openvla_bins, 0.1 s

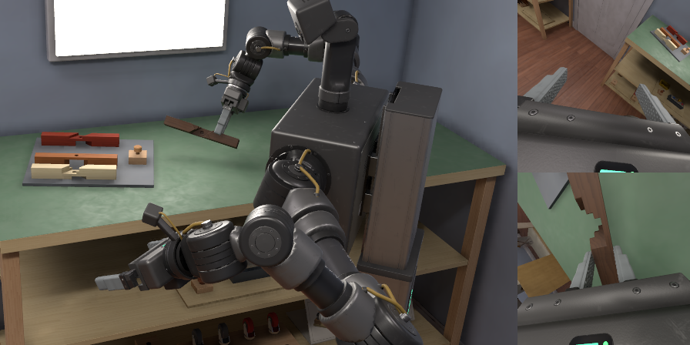R -113 -118 2321, -38 92 -9, 3 11 99, 31. L -208 149 1307, -71 17 68, 59 -40 71, 110. Base. Camera 983, 8 -90 -43

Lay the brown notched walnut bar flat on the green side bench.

128 131 128 118 136 134 0 128 128 128 128 128 128 255 128 128 128
